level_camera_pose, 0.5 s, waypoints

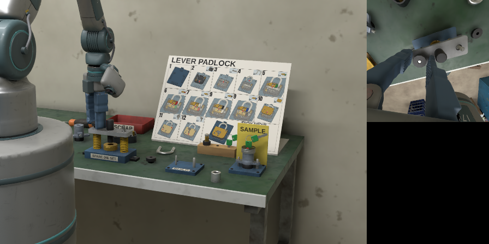R -241 417 1602, 0 100 0, 58 0 -82, 35. Base. Camera 518, 0 25 97, 100 -1 0
R440604651500600500558500418035 B500500500

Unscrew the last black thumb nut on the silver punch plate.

R435604651500600500444500417035
